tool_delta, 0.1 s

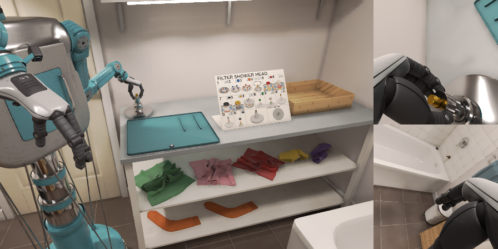R -229 236 363, 0 100 0, 88 0 -48, 96, tips 15 -12 123, 21 106 124, 4 106 125. L -324 551 1417, 0 100 1, -82 1 -57, 26, tips 16 -27 124, 24 -68 125, 6 -67 125. Base. Camera 1465, -1 47 88, 100 3 0

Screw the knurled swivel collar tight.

R500500500500500500500 L500500502500502554485t502475491i498512497m500513495 B500500500
